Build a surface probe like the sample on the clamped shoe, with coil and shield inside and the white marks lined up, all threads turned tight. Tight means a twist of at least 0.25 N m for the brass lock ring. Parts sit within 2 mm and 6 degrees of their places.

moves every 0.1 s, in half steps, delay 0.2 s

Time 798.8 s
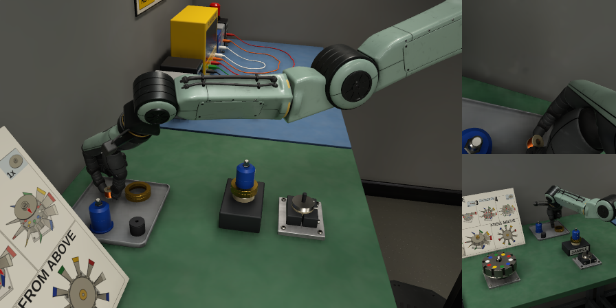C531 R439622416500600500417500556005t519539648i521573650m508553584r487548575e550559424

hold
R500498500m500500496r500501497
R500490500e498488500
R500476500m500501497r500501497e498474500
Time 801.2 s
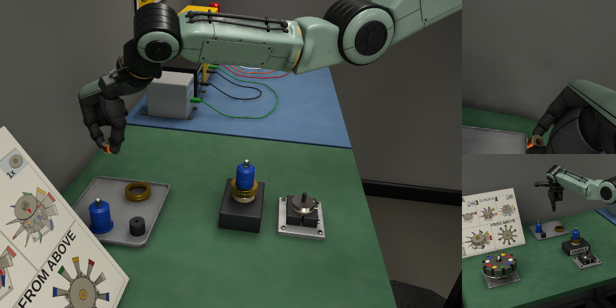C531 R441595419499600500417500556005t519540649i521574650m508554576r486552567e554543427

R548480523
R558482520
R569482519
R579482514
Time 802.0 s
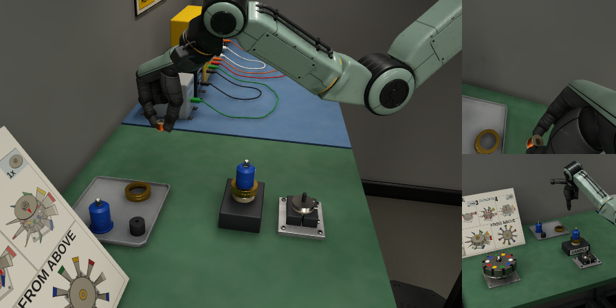C531 R468587427499600500417499556005t519540649i521574650m508554576r486552567e572565432

R599494491
R600496487
R598500483
R598506479
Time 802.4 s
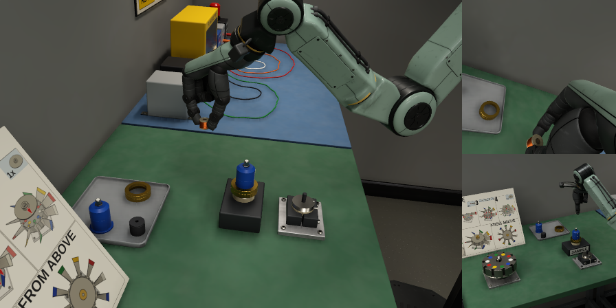C531 R492584425499600500417499556005t520540649i521574650m508554576r486552567e590578432

R597510477
R595514473
R593518469
R588528464
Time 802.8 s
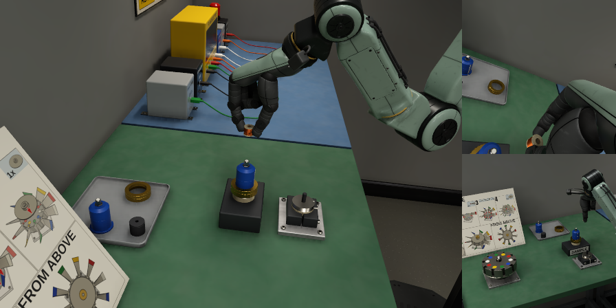C531 R514585421499600500417499556005t520540649i521574650m508554576r486552567e605585432

R582538458
R566548456
R544556456
R525554466
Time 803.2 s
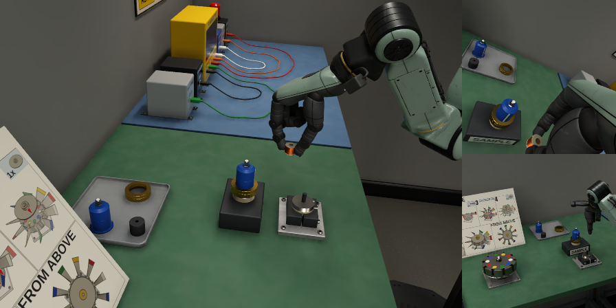C531 R533592412499600500417499556005t520540649i521574650m508554576r486552567e619589435

R510542481
R501524492
hold
R500500500
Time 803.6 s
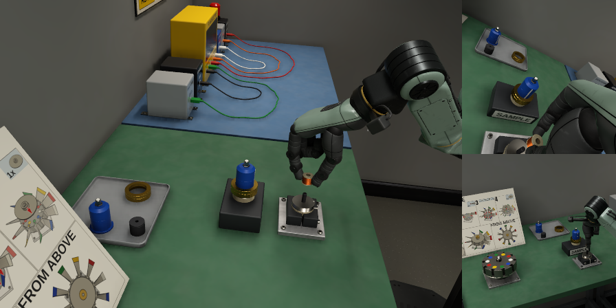C531 R537603406500600500417500556005t520540649i521574650m508554576r486552567e624590436

Rt502512497
hold
R500502500
R500506500500498500500
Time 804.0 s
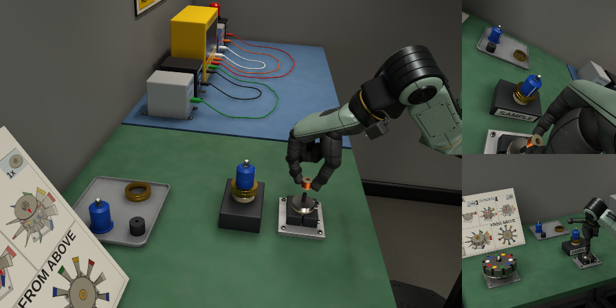C531 R537603405500600500417500556005t520540649i521574650m508554576r486552567e624590436

R500510500
R500510500
R500510500
R500510500
